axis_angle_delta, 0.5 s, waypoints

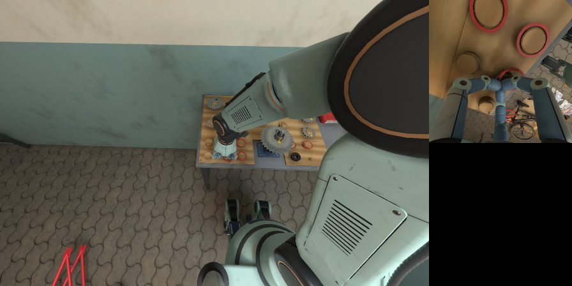R 296 181 803, 1 0 -100, -100 0 -1, 1, tips 0 -8 133, 8 5 133, -7 4 133. Base. Camera 43 212 1398, 46 2 -89, 4 -100 0

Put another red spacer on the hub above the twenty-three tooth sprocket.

position: 0.1 0.0 1.2; gripper: 0.0; thumb: 0.0 0.4 -0.3; index: -0.5 -0.3 -0.4; middle: 0.4 -0.3 -0.4
base: 0.0 0.0 0.0
